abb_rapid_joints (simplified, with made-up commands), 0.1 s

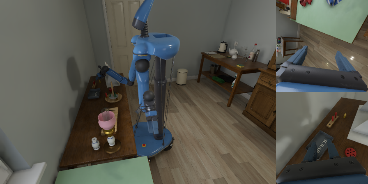R joints -1 11 121 -29 -92 -147, 573 -314 995, 57 -47 -68, -67 -74 -5, 36. L joints 92 6 140 0 -103 99, 68 649 1030, -2 68 -74, 17 -72 -67, 94. Torso joints 645. Base. Camera 182 1246 1668, -5 -86 -50, -100 8 -5
T_ROB_R: MoveAbsJ [-1.0,11.1,120.9,-28.7,-92.1,-147.1], v10, fine, tool0;
T_ROB_R: g_MoveTo 36.0;
T_ROB_L: MoveAbsJ [91.7,5.7,140.1,0.2,-103.2,98.8], v10, fine, tool0;
T_ROB_L: g_MoveTo 94.0;
Set_torso [645.4];
Set_base [0.0,0.0,0.0];

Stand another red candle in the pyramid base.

T_ROB_R: MoveAbsJ [6.9,10.1,118.7,-23.4,-84.0,-152.6], v400, fine, tool0;
T_ROB_L: MoveAbsJ [91.6,5.7,140.1,0.1,-103.2,98.8], v10, fine, tool0;
Set_base [0.1,0.0,0.0];
